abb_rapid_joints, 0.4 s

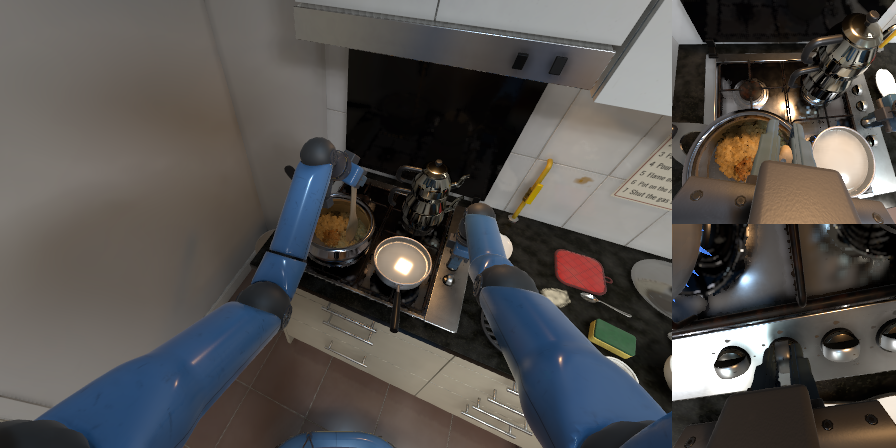R joints 17 46 29 0 -75 -83, 637 -384 87, -1 0 -100, 91 -41 -1, 16. L joints -19 41 78 15 -79 -18, 727 -60 365, 52 -44 -74, -64 -77 1, 14. Torso joints 839. Base. Head 0 50. Camera 107 1 911, 64 0 -77, 0 -100 0
T_ROB_R: MoveAbsJ [16.9,46.2,28.6,0.2,-75.3,-82.5], vmax, fine, tool0;
T_ROB_R: g_MoveTo 16.3;
T_ROB_L: MoveAbsJ [-18.6,41.3,78.3,14.6,-79.3,-18.4], vmax, fine, tool0;
T_ROB_L: g_MoveTo 13.6;
Set_torso [839.3];
Set_base [0.0,0.0,0.0];
Set_head [0.1,50.0];

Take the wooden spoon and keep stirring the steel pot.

T_ROB_R: MoveAbsJ [16.9,46.8,27.4,0.1,-74.5,-82.3], vmax, fine, tool0;
T_ROB_R: g_MoveTo 0.4;
T_ROB_L: MoveAbsJ [-18.7,41.4,78.0,14.5,-79.2,-18.4], vmax, fine, tool0;
T_ROB_L: g_MoveTo 0.2;
Set_head [0.2,49.9];
